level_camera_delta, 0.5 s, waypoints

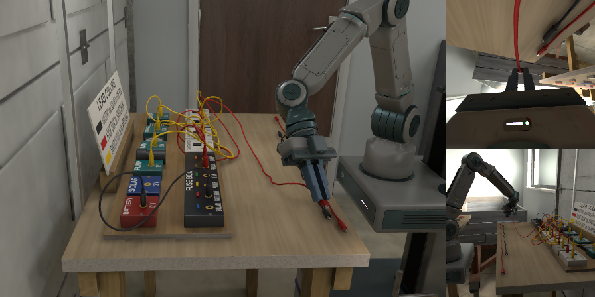R 210 408 809, 23 70 -67, 89 13 44, 11. Base. Camera 1266, 1 36 93, 100 -3 0

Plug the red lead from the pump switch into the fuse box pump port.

R420418535532464548489 B500500500
